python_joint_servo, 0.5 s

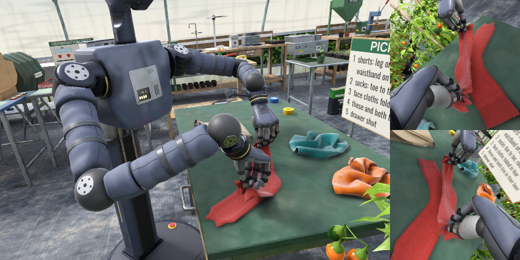R joints 48 26 -44 94 73 -82 -34, 524 -54 907, 0 0 -100, 14 99 0, 0, tips 16 39 126, 22 52 126, 7 52 126, -13 47 121, -28 49 109. L joints 55 65 -66 124 66 -55 13, 455 187 907, 0 0 -100, -71 71 0, 0, tips 17 -43 125, 23 -53 127, 8 -51 127, -12 -47 121, -28 -49 109. Torso joints 685. Base. Camera 794 -590 1317, -58 72 -38, 80 60 -9
right.servo_j([0.845, 0.446, -0.765, 1.641, 1.276, -1.426, -0.594])
right.gripper.move(0.000)
right.move_thumb(0.016, 0.039, 0.126)
right.move_index(0.022, 0.052, 0.126)
right.move_middle(0.007, 0.052, 0.126)
right.move_ring(-0.013, 0.047, 0.121)
right.move_little(-0.028, 0.049, 0.109)
left.servo_j([0.957, 1.139, -1.152, 2.167, 1.148, -0.952, 0.232])
left.gripper.move(0.000)
left.move_thumb(0.017, -0.043, 0.125)
left.move_index(0.023, -0.053, 0.127)
left.move_middle(0.008, -0.051, 0.127)
left.move_ring(-0.012, -0.047, 0.121)
left.move_little(-0.028, -0.049, 0.109)
torso.move(0.685)
base.move(0.000, 0.000, 0.000)

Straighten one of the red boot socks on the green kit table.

right.servo_j([0.743, 0.558, -0.759, 1.779, 1.289, -1.386, -0.585])
right.move_thumb(0.021, 0.082, 0.102)
right.move_index(0.018, 0.027, 0.114)
right.move_middle(0.005, 0.040, 0.120)
left.servo_j([0.902, 1.123, -1.209, 2.272, 0.971, -0.946, 0.391])
left.move_thumb(0.021, -0.082, 0.102)
left.move_index(0.018, -0.027, 0.114)
left.move_middle(0.005, -0.039, 0.119)
left.move_ring(-0.012, -0.048, 0.121)
left.move_little(-0.028, -0.050, 0.109)
